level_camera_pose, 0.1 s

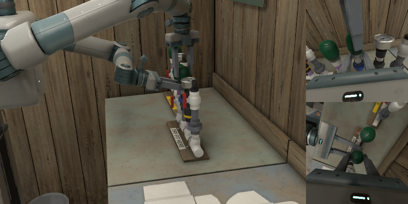R 99 402 1369, 0 100 0, 91 0 42, 52. L 103 461 1370, 95 29 13, 13 0 -99, 37. Base. Camera 682, -2 36 93, 100 6 0
R525601592500600500591500542052 L526615593595529513513500401037 B500500500

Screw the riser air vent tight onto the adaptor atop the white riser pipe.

R525601592500600500590500543065 L526615592595529512513500401054
